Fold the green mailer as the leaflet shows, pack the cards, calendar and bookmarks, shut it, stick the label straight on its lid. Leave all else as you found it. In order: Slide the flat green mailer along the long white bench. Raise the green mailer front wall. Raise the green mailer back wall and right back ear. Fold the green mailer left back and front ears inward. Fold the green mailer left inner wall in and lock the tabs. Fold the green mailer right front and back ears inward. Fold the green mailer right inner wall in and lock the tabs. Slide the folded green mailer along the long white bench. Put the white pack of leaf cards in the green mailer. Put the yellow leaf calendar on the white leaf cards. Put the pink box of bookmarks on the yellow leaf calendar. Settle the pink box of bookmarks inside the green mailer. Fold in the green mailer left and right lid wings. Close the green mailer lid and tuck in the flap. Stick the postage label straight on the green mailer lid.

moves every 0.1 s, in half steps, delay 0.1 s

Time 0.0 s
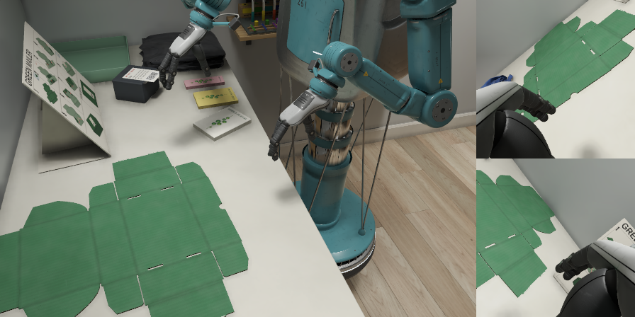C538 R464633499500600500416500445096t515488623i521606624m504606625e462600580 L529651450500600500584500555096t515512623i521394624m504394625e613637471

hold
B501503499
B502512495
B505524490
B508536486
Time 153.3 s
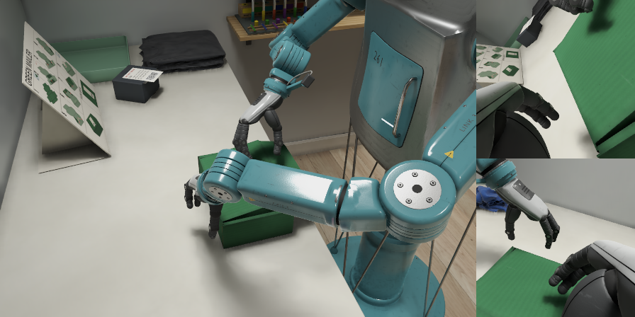C538 R511648440516586451404503474051t515514624i521580626m504580625e534628541 L480661402486599497549504413078t515500624i521407625m504407626e561604352

R500456490472496504500 L548464460540446502500
R500458487475496504500 L547478476545450503500
R499456486476498506500 L548484483548450503500
R499458486478498507500 L550486486548450503500
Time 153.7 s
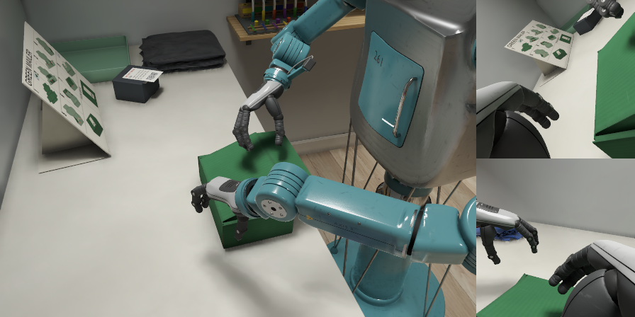C538 R511639437516575436404496471051t515514624i521580626m504580625e536627545 L490652393480597517577526442078t515500624i521407625m504407626e581604338

R497460487479498506500 L550486489548452503500
R499466488482500506500 L551486491546452504500
R498478491488500504500 L551488491546452504500e603550516
L551488491549452505500e604556530
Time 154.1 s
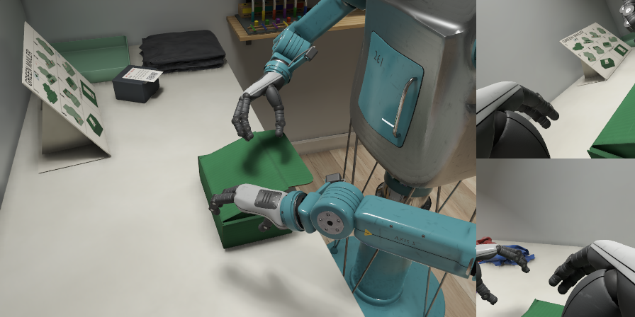C538 R511630434513565425405487472051t515514624i521580626m504580625e537628545 L500649391467586539590541484078t515500624i521407625m504407626e601609335

L551494504549468515500e601560546
L553504520546490530500
L549514530539510541500
L543518535533520546500
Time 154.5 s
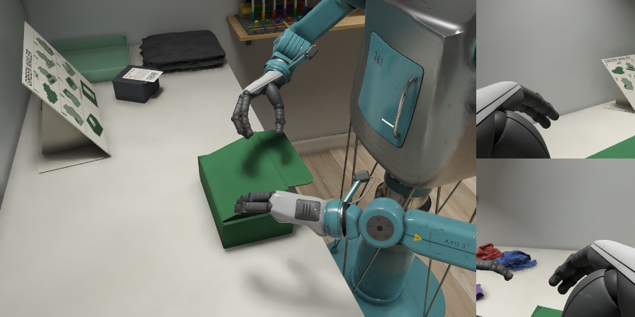C538 R511629433513564424405486472051t515514624i521580626m504580625e537629545 L510646393448564557584551519078t515500624i521407625m504407626e622621343

L530516532525520539500
L522512526518516529500
L513506517509510518500
L506502508503506508500
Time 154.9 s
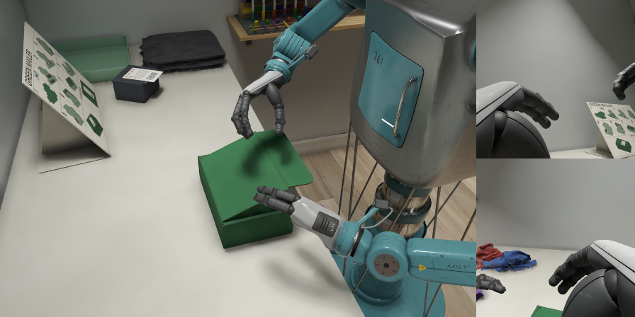C538 R511629433513564424405486472051t515514624i521580626m504580625e537629545 L517648400443536573570569520078t515500624i521407625m504407626e625627349

hold
hold
L502500522
L505500542
